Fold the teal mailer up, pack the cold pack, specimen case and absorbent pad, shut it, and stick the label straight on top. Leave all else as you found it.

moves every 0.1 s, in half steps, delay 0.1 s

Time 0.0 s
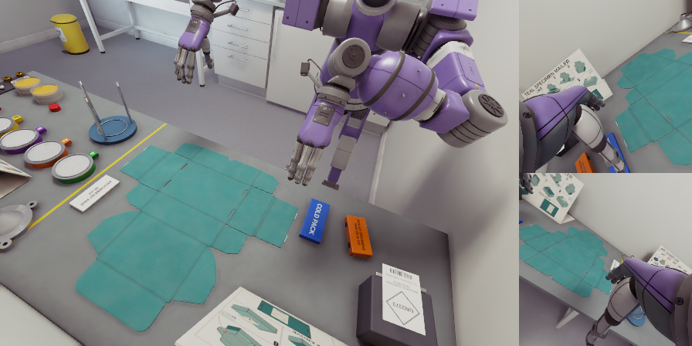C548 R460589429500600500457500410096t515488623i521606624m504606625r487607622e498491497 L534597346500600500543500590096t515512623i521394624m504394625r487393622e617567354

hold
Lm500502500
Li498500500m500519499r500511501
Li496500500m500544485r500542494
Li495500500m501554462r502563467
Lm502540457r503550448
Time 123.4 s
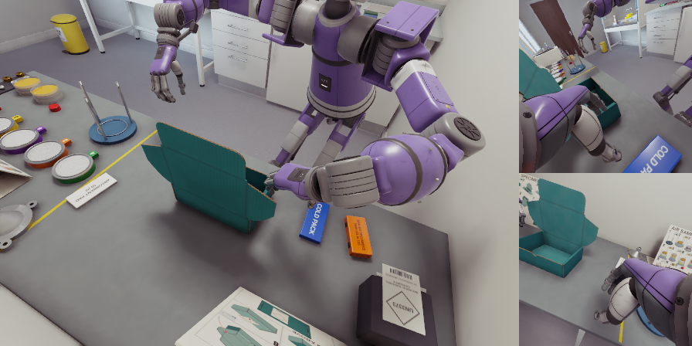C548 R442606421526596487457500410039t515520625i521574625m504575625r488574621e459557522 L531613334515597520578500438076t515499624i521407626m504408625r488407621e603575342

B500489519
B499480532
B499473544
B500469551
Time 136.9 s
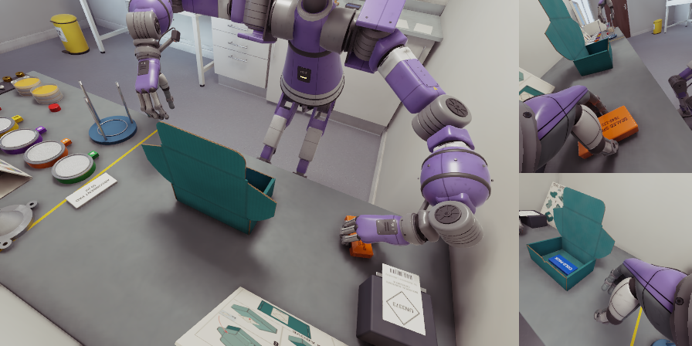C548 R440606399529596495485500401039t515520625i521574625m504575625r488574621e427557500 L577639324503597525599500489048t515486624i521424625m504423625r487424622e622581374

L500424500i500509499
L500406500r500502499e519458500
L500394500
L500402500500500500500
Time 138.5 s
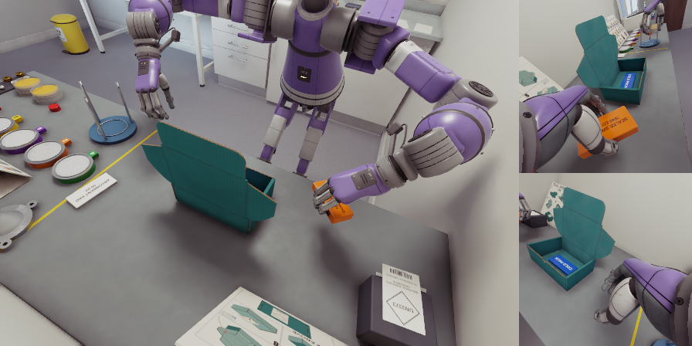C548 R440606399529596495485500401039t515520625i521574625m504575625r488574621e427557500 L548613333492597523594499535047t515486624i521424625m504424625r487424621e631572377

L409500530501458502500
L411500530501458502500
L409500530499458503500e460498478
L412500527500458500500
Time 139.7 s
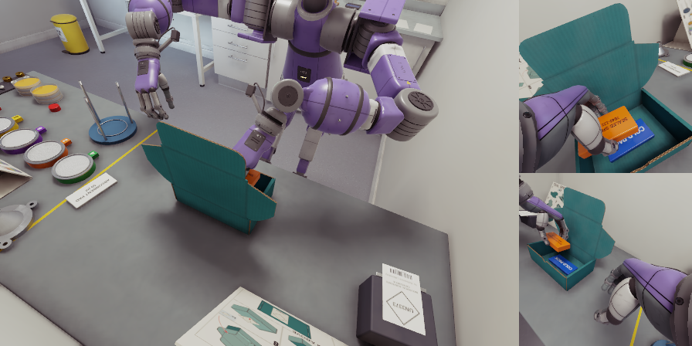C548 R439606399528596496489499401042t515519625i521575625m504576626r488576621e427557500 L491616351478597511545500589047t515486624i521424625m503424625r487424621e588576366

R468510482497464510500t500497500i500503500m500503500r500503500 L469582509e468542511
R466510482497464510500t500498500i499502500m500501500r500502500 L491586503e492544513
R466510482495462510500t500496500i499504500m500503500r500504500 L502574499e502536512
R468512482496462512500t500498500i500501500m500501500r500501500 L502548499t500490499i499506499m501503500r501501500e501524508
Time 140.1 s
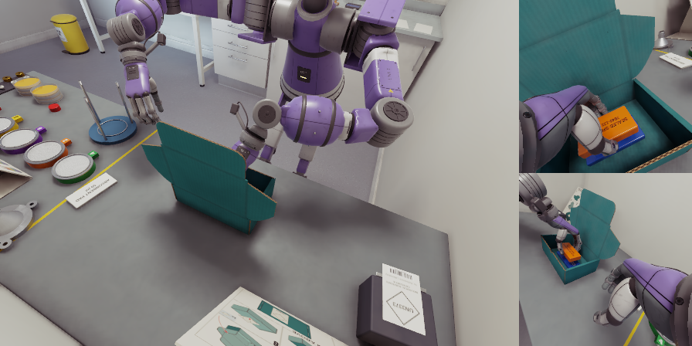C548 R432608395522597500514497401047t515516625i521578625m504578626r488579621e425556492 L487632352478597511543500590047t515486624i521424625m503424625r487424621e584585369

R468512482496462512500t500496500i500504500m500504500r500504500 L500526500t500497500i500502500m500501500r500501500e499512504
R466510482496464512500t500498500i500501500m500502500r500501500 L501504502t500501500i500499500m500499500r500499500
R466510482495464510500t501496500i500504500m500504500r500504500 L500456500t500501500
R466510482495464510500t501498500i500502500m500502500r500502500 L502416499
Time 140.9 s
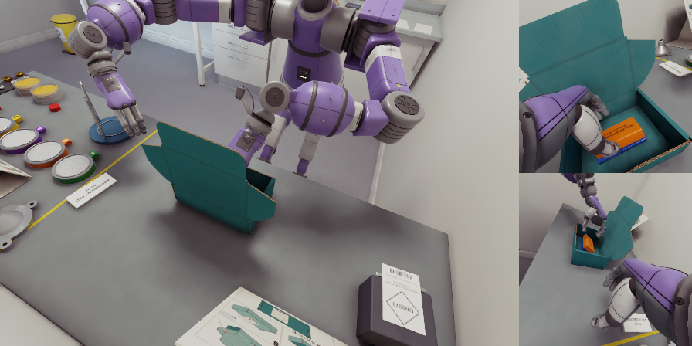C548 R418612388507600502563497422061t515509625i521585626m504585626r488586621e426559471 L492615353478597512543499590053t515490624i521421625m504421625r487421621e590576366

R466512482495464510500t500496500i500504500m500505500r500504500 L597474516512500498500e592484503
R471510483497466510500m500503500 L604482518512500498500t500496500i500501500m500501500r500501500e601486510
R481506490498478507500 L609488518512500498500t500497500i500502500e602488519
R492502496499492504500 L609488518512500498500t500493500i500504500m500502500r500503500e603486527
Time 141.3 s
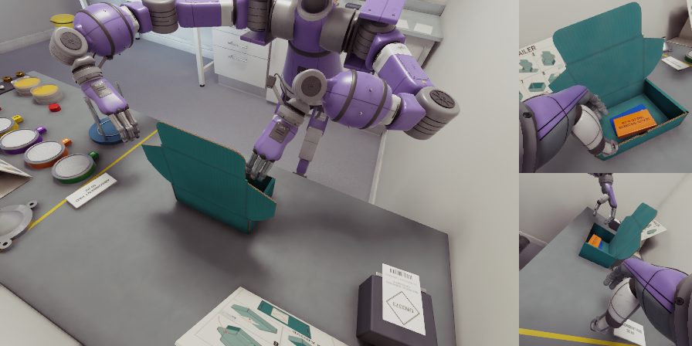C548 R413614385501600500579499438069t515505625i521589626m504589626r488589621e430560458 L513611357479596519542492590049t515486624i521422625m504421625r487421621e609573368

L609488520511500496500t500499500i500501500m501500500e608480534
L607488521511500496500t500496500i500503500m500502500r500504500
L609488518514502497500t500499500m500502500r500502500
L603488516512502498500t500498500m500501500
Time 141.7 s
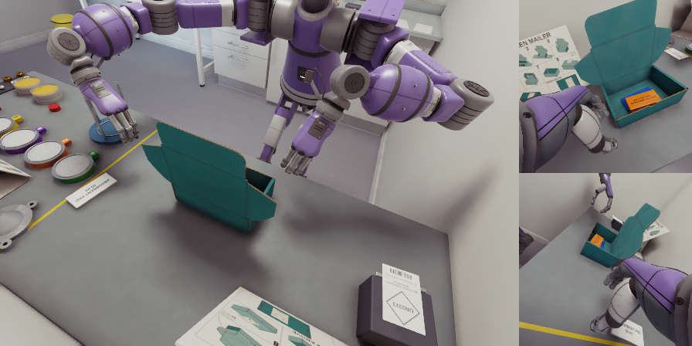C548 R412615385500600500579500439069t515505625i521589626m504589626r488590621e430560458 L535608361481594526542484589043t515482624i521425625m504423625r487425621e631569376

L566492512508500497500t500493499i500504500m500502500
L525498506t500498500i500501500m500501500
Lt500501500i500499500m500502500
hold
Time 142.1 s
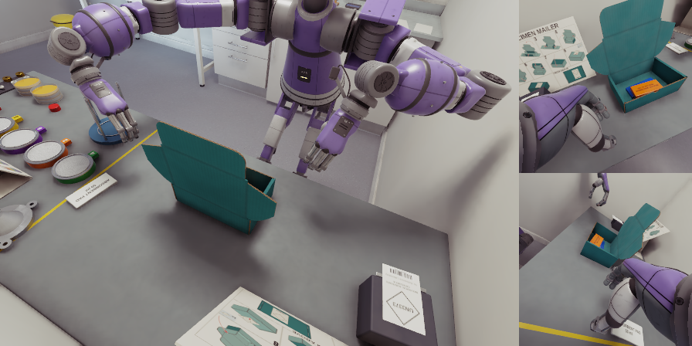C548 R412615385500600500579500439069t515505625i521589626m504589626r488590621e430560458 L544607363482594529542481589038t515479624i521427625m504425625r487425621e638567381

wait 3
R500500500
hold
hold
B503498501
B514493506
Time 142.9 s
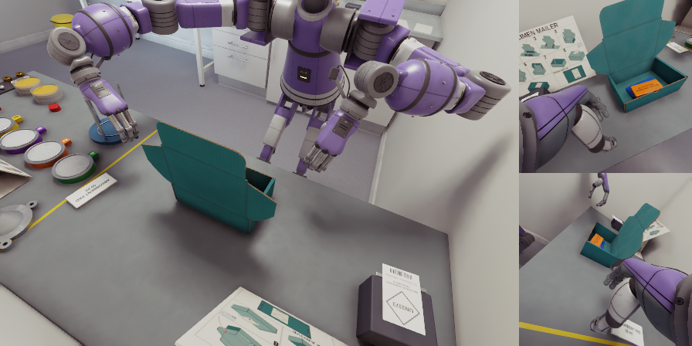C548 R412614385500600500579500439069t515505625i521589626m504589626r488590621e429560458 L544607363482594529542480589040t515481624i521426625m504426625r487425621e638567381

B528485512
B541479518
B549474521
R500500500 B552473522
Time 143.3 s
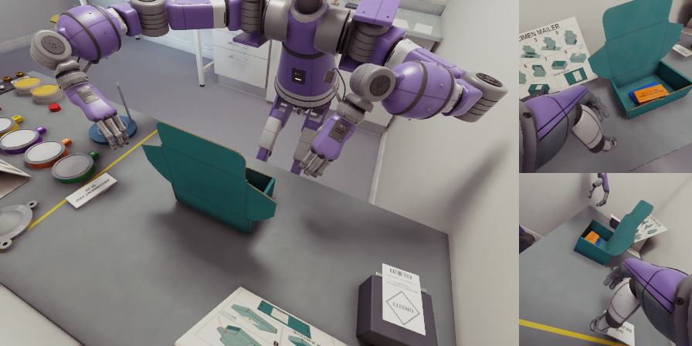C548 R405614372500600500581500441069t515505625i521589626m504589626r488590621e417560442 L537607355481594529539481590040t515481624i521426625m504426625r487425621e629567375

B547475520
B539480517
B526486512
B511494505
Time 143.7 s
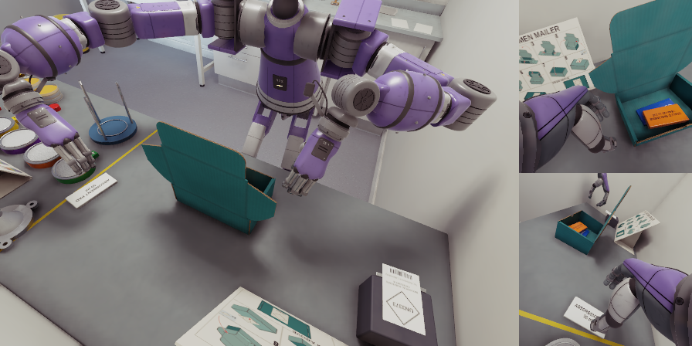C548 R394615350500600500584500446069t515505625i521589626m504589626r488590621e404560424 L527607340479594528534480592040t515481624i521426625m504426625r487425621e619567367

hold
hold
hold
hold
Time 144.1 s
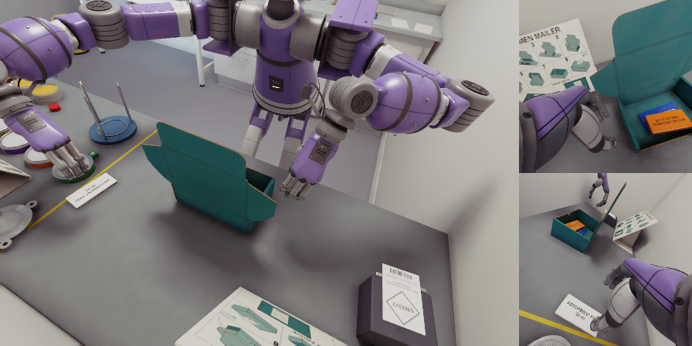C548 R394614350500600500584500446069t515505625i521589626m504589626r488590621e404560424 L527607340479594527533481592040t515481624i521426625m504426625r487425621e619567367

hold
R500500500
hold
hold
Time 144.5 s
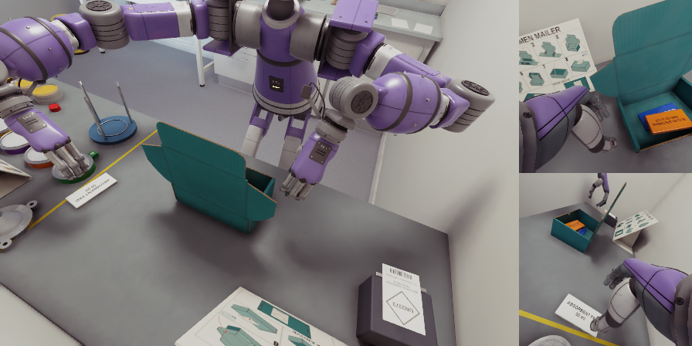C548 R394614349500600500584500446069t515505625i521589626m504589626r488590621e404560424 L527607340479594528533480592040t515481624i521426625m504426625r487425621e619567367

hold
R498536499
R497572497
R497592495
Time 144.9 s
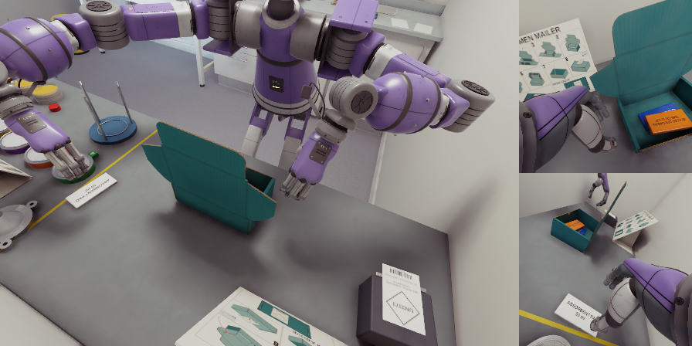C548 R394619349500600500584500446069t515505625i521589626m504589626r488590621e405564422 L527607340479594528533480592040t515481624i521426625m504426625r487425621e619567367

R497584495500502500500
R497576497
R497560497
R500546498
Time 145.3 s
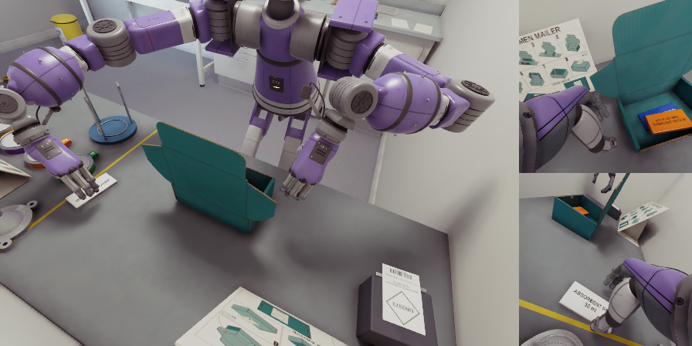C548 R393635348500600500584500446069t515505625i521589626m504589626r488590621e408572418 L527607340479594528533480592040t515481624i521426625m504426625r487425621e619567367

R500536500
R498520500
hold
hold
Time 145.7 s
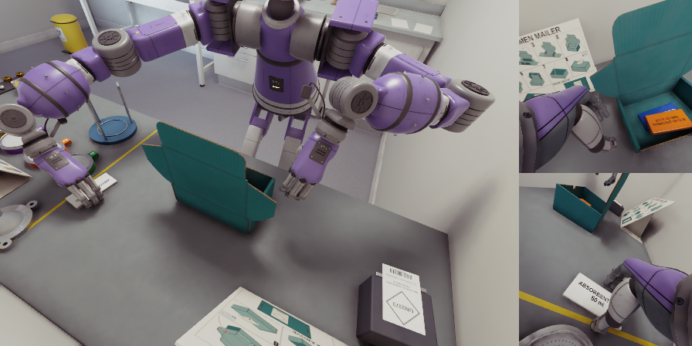C548 R393641348500600500584500446069t515505625i521589626m504589625r488590621e410575416 L527607340479594528533480592040t515481624i521426625m504426625r487425621e619567367

Rt500501500i500498500m500497500r500497500
R500502500t500506500i500492500m500492500r500491500
Rt500510500i500489500m500488500r500488500
Rt500510500i500490500m500489500r500495500
Rt500508500i500495500m500495500r500495500
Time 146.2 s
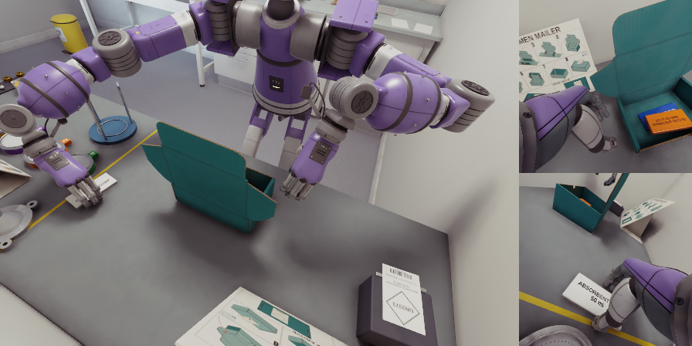C548 R393641348500600500584500446054t515511625i521580626m504580625r488580621e410575416 L527607340479594528533480592040t515481624i521426625m504426625r487425621e619567367

Rt500500499i500499500m499500500r500495500
Rt500505499i500497499m500499499
Rt500511499i500494499m500498499r500499500
R500498500t500513499
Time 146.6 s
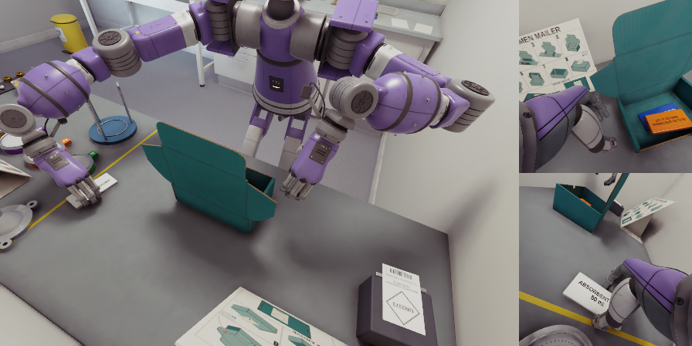C548 R393641348500600500584500446052t515511624i521578625m504578625r488577621e410575416 L527607340479594528533480592040t515481624i521426625m504426625r487425621e619567367

R500480500t500514499i500492500m500495500r500499500
R500454500e485468516
R500426500i500491499m500494499e481452521
R500404500i500492499m500495499
